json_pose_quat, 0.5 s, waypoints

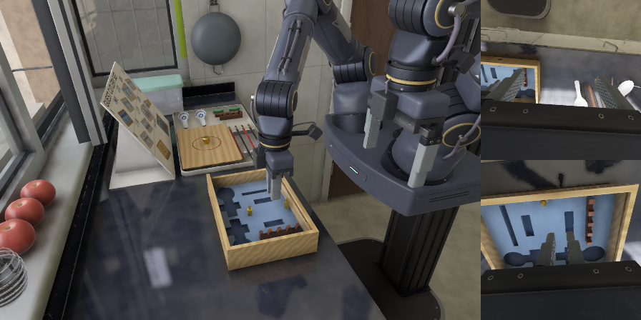R 442 154 98, 1 0 -100, 0 100 0, 17. L 310 348 276, 0 0 -100, 0 100 0, 110. Base. Camera 639 733 557, -18 -84 -52, -97 23 -4
{"right": {"position": [0.442, 0.154, 0.098], "rotation": [0.003, -0.001, 1.000, 0.001], "gripper": 0.017}, "left": {"position": [0.310, 0.348, 0.276], "rotation": [0.001, 0.000, -1.000, 0.001], "gripper": 0.110}, "base": [0.000, 0.000, 0.000]}

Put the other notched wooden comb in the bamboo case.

{"right": {"position": [0.433, -0.051, 0.104], "rotation": [0.001, 0.000, 1.000, -0.001], "gripper": 0.026}, "left": {"rotation": [0.000, 0.000, -1.000, -0.001]}}
